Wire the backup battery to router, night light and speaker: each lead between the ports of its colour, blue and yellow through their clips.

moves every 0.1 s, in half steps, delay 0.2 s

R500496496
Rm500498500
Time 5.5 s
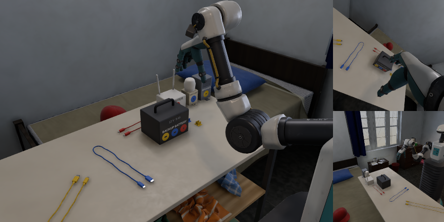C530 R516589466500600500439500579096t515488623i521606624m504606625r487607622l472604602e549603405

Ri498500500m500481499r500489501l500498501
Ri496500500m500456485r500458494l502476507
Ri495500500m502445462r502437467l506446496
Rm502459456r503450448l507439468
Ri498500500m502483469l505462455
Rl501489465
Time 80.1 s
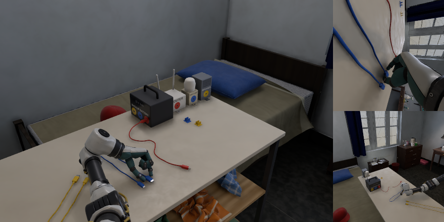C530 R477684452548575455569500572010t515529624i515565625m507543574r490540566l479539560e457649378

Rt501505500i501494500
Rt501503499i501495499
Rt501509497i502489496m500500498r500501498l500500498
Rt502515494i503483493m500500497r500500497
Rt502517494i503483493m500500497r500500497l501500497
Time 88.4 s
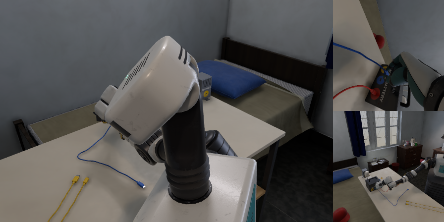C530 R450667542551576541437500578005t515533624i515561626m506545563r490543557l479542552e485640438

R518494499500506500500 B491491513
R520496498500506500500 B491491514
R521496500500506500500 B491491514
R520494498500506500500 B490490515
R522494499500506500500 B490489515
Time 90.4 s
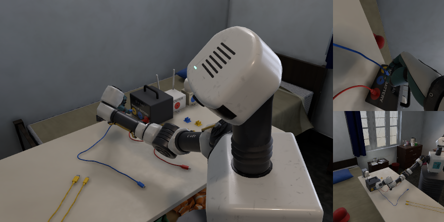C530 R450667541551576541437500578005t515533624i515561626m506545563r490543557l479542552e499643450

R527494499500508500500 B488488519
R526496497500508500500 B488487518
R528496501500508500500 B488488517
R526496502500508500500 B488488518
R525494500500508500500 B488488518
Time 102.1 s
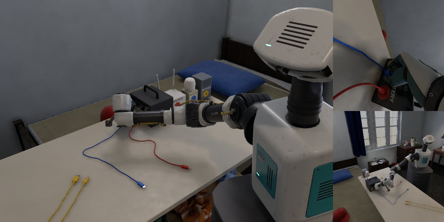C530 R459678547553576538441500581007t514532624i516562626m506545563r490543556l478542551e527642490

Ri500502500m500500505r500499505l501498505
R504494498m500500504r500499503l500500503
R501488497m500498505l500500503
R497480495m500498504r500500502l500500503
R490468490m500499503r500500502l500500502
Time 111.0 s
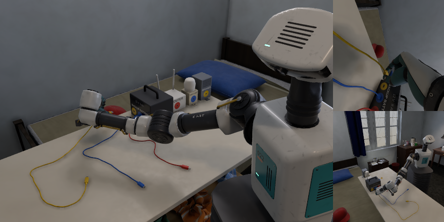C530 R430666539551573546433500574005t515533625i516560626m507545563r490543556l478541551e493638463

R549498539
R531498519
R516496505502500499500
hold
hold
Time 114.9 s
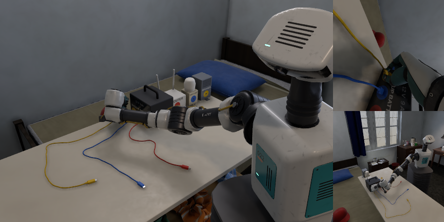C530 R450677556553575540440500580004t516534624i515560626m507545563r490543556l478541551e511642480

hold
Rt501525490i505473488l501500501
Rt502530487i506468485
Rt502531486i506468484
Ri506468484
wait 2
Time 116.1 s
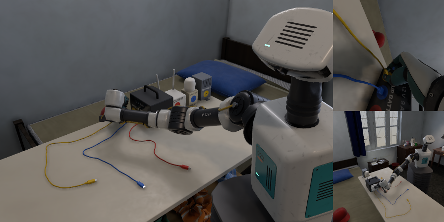C530 R450677556553575540439500580003t516534624i516560626m507545563r490543556l478541551e511642480

R518498504
hold
hold
hold
hold
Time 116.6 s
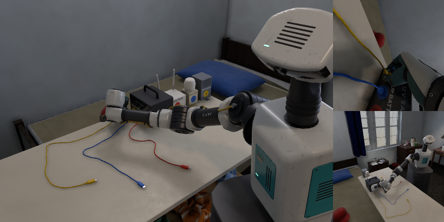C530 R450677556552575541439499579003t517535624i516560626m507545563r490543556l478541551e513642481

Rt500529487i506467484m500500499
hold
hold
R512498500
R508498498
R503500494
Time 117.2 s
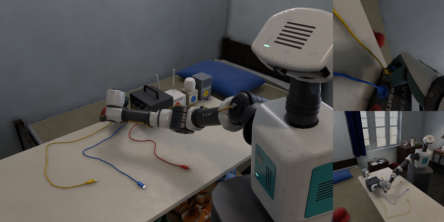C530 R450677556552575541439500579003t517535624i516560626m507545562r490543556l478541551e513642481

R501498493
R501498497
R501496502
R504496503
R507496501t504526489i505470486l500500499
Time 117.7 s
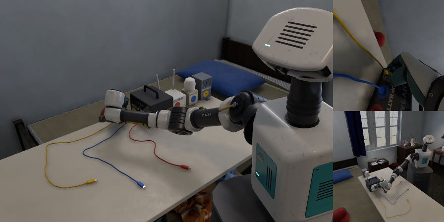C530 R450677556553575540440500580003t514535624i516560626m507545562r490543556l478541551e511642480

R508496502t502518494i503477491l500501499
R509494504t503519493i504476490
Rt503523491i505473488
R509496500t504527489i506471487
Rt503529488i506469485
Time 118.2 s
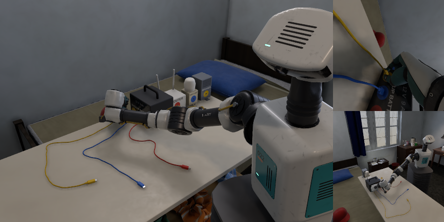C530 R450677556553575540440500580004t514534624i515560626m507545562r490543556l478542550e511642480

Rt504530487i507467484
hold
hold
R509496500
R510496501
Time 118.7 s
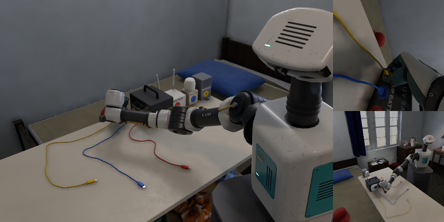C530 R450677556553575540439500580003t514534624i516559626m507545562r490543556l478542550e511642480

R511498503
R514498504
R516498505
hold
R514498504
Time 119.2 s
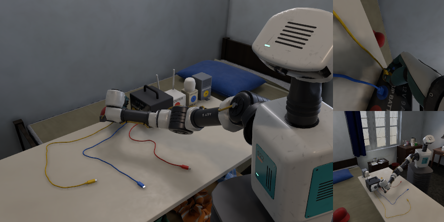C530 R450677557553575541439500579003t515534624i516559626m507545562r490543556l478542550e512642480

hold
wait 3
Rt503533484i507466482
Rt503534484
Ri507465481
hold
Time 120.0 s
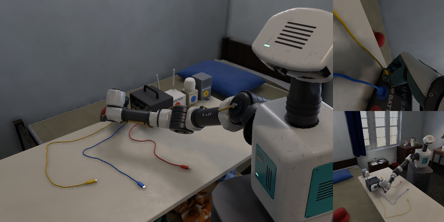C530 R451677557552575541439500579003t516534624i516559626m507545562r490543556l478542550e512642481

hold
R515498503
R516500505
R517500507
R520500507
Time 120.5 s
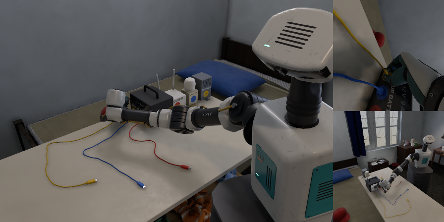C530 R451677557552575541439500579003t516534624i516559626m507545562r490543556l478542550e513642481

R521498509
R520498507
hold
R516500505
hold
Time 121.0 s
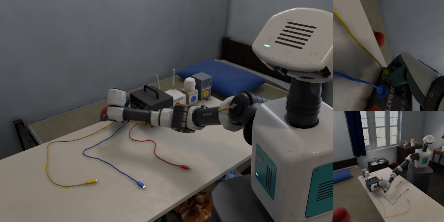C530 R452677558552575541439500579003t516534624i516559626m507545562r490543556l478542550e514642482

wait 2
R513500502
R509500500
R505500497
R504500495
hold
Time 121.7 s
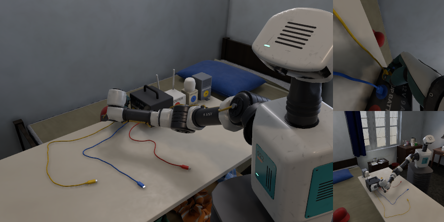C530 R452677558552575541439500579003t515534624i516559626m507545562r490543556l478542550e514642482

R505498497
hold
R505498497500500500500
hold
hold
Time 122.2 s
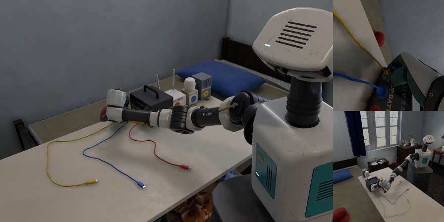C530 R451677558553575541440500580003t515534624i516559626m507545562r490543556l478542550e512642481

R504498495
R502498495t504527489i505473487
Rt501509497i501490497
Rt500499500i500501500
Rt500497500i500503500
Rt501495500i500504500
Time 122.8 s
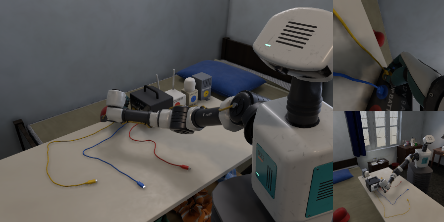C530 R451677557553574541439499580004t514533624i515560626m507545562r490543556l478542550e512642481

Rt501491500i500508499m500499505r500498504l500500503
Rt501494500m500499504r500499503l500499504
R504494498t500497500i499503499m500499507r500498507l501497506
Rm499500506r500499504l501498503
R501488497t500501500i500499500m499500506r500500504l501498504
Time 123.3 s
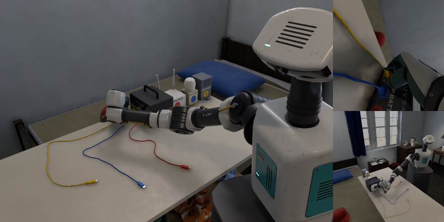C530 R451677557553575540439500580017t515525624i515569625m507544566r490542559l478542554e512642481

R497480495m500500504r500500502
R492468489r500500502
R484458484m500500502r500500502l500500502
R483458482r500500502
R486466483r500499501
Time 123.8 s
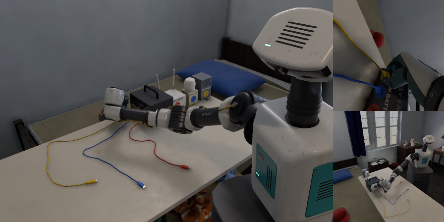C530 R449673556553575541439500580015t515526624i515568625m507543573r490541564l479539558e511642480

R492478490r500499501
hold
hold
hold
R499482489499502503500t500493500i500506500
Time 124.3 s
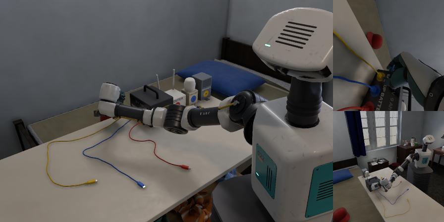C530 R446668553553575540439500580015t515526624i515568625m506543574r490540566l478539560e507640478

R492464481496506505500
R482436467491510509500t500495500
R474414457488514516500
R470400448487516518500
R468396445487518518500
R467392443485518519500
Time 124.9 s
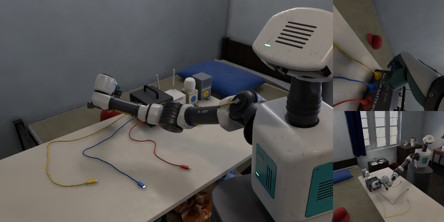C530 R442657547550580533445500583024t515520624i515574625m506543574r490540566l478539560e502635476

R466394446487518518500
R470398448489518517500
R473406451489516517500
R480426463492512514500
R488448474496508509500
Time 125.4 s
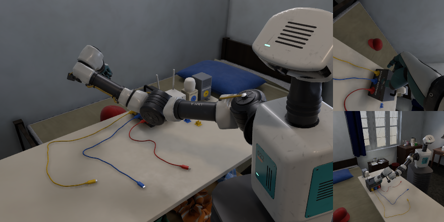C530 R433632533540590515459503591025t515519624i515574625m506543574r490540566l478539560e487619467

R497474486498504505500
hold
hold
hold
hold
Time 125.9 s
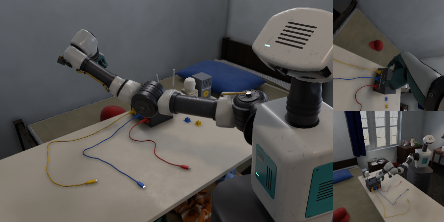C530 R429621527534594509464504593025t515519624i515574625m506543574r490540566l478539560e483610462

B500500497
B500500488
B499499475
B499499462
B498499452
B498498441
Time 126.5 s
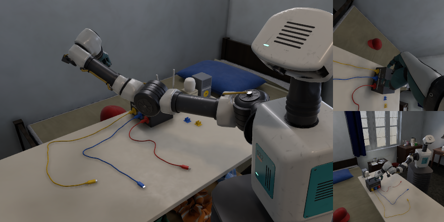C530 R434621533534594508468504595025t515519624i515574625m506543574r490540566l478539560e486610466

B498498435
B498498429
B497498426
B497498426
B498498428
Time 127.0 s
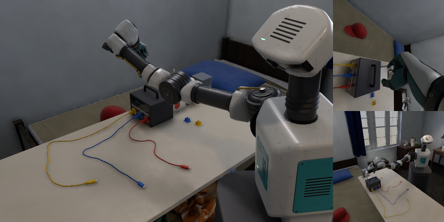C530 R473621563535594500490504599025t515519624i515574625m506543574r490540566l478539560e508610486

B498498433
B498498439
B498499448
B499499458
B499499470
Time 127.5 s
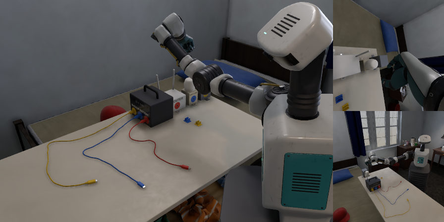C530 R525621585533594491517504599025t515519624i515574625m506543574r490540566l478539560e539610502

B499500482
hold
hold
hold
hold
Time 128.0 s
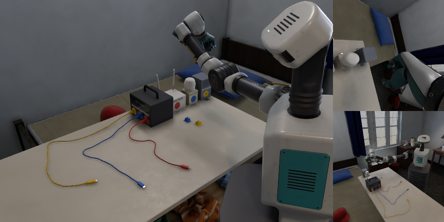C530 R547621589532594487527504596025t515519624i515574625m506543574r490540566l478539560e551610505

hold
hold
hold
R485500490501504506500
R465504482503512514500
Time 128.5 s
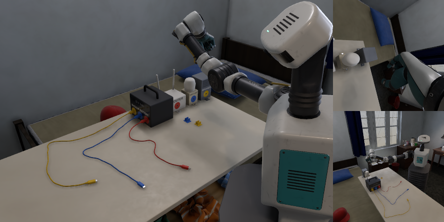C530 R546621589532594487526504596025t515519624i515574625m506543574r490540566l478539560e551610505

R434510470506520524500
R411516462509528534500
R394520455512534539500
R390522453516536541500
R386524450519536540500
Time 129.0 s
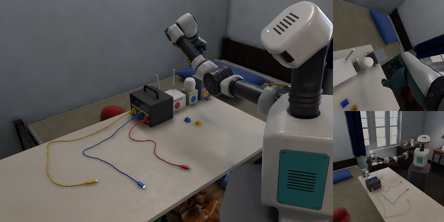C530 R530625583511599488541506591025t515519624i515574625m506543574r490540566l478539560e547612503

R386524450521538539500
R384524450524538539500
R386524450525538537500
R389526451526538536500
R394522453526536531500
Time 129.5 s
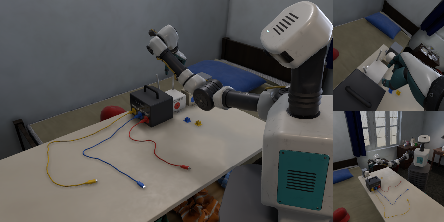C530 R499632572476597509565510575025t515519624i515574625m506543574r490540566l478539560e537622493

R421516463520526523500
R447508474515518515500
R477502487
R493500495502502504500
R502496499501500502500
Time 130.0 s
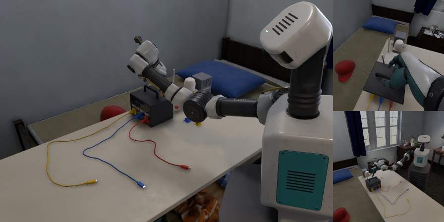C530 R477637563461586533580513559025t515519624i515574625m506543574r490540566l478539560e527627481

hold
hold
Rt500499500i500502500
Rt500492501i501509501m500501509r500499505l501500501
Rt500481501i502517501m498514534r499502525l502497513
Rt500474499i505525499m498537547r497528550l499509538
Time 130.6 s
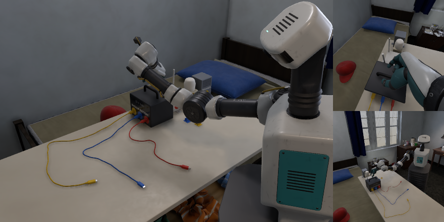C530 R477637563461586533580514559026t515519624i515576625m506543575r490540566l478539560e526628480

Rt501477498i505522498m498557538r498560548l495542546
Rm500543517r499560527l492567526
Rm500528502r500535505l494550506
Rt500498499m500512499r500515498l498527493
Rr500507499l500508496
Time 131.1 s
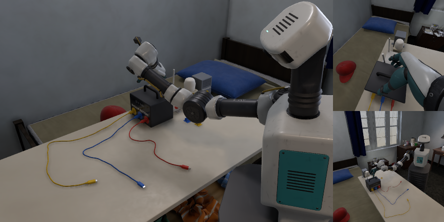C530 R477637563461586533580514559096t515489623i521606624m504597626r488597623l473590609e526628480

hold
Rr500502500
Rl500501499
hold
hold
hold
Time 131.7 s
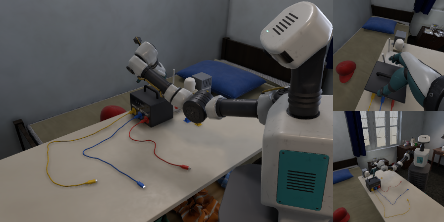C530 R477637563461586533580514559096t515488623i521606624m504606625r488607622l472604603e526627480

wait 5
R501504497t500506502i500495501m500496500r500497500l499496502
R502514499t500518502i500485501m500488500r500488500l500489505
R502528499500498500500i500485501m500488500l500488505
R502536499t500512500i500489500m500488500r500489500l500488502
R502540499t500509499i500489500m500488500r500489500l500488501
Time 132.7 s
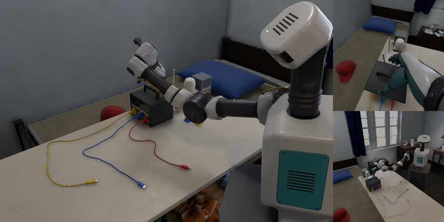C530 R477639563461586533580514559091t515494624i521599626m504601625r488602622l473595607e527628480

R502534499t500511500i500489500m500488500r500489500
R503524496t500506500i500490500m500488500r500489500l500497499
R503514496t500504500i500495500m500495500r500490500
Rt500503500i500497500m500495500r500495500
Rm500497500r500497500
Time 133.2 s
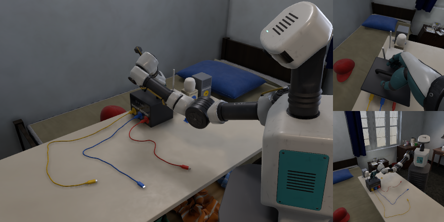C530 R477648564461586533579514560052t515513625i521579626m504582625r488583622l473579609e529633479

R501496497t500504500i500496500m500498500
Rt501517497i500489498m500495499r500493500l500494500
Rt500505500i500494500m500495500r500495500
Rt499503500i500496500m500495500r500494500l500494500
Rt499500501i500498501m500496500r500494500l500495500
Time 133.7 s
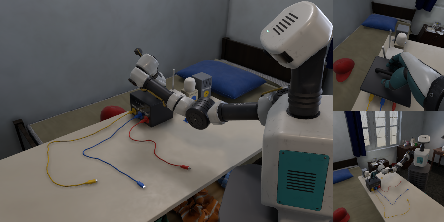C530 R477649564460586533579514560039t516521624i521572625m504576625r488576622l473578609e529634479

Ri500495500m500495500r500494500l500495500
Rt500503500i500495500m500495500r500494500l500495500
Rt500504500i500494500m500496500r500494500l500495500
Rt500504500i500495500m500495500r500494500l500495500
Rt500504500i500495500m500495500r500494500l500496500
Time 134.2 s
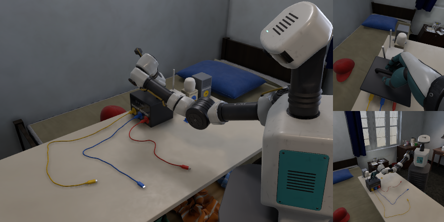C530 R477649564460586533579514560026t515526624i521565625m504568625r488566622l473568609e529634479

Rt500504500i500494500m500495500r500494500l500496500
Rt500504500i500495500m500495500r500494500l500496500
Rt500504500i500494500m500495500r500494499l500496500
Rt500504500i500499499m500495500r500494499l500496500
Rt500504500i500500499m500495500l500496500
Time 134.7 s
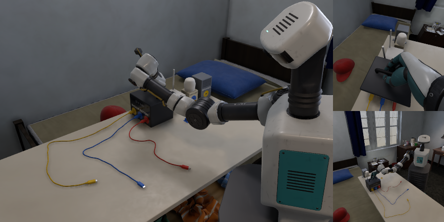C530 R477649564460586533579514560012t515532624i521558626m504560625r488557622l472561609e529634479

Rt500499500m500495500r500498500l500496500
Rt500499500m500495500l500496500
Rt501515495i499491497m500497498l500496500
Rt504532486i499483493m500494496
Rt507545473i498475487m501490493
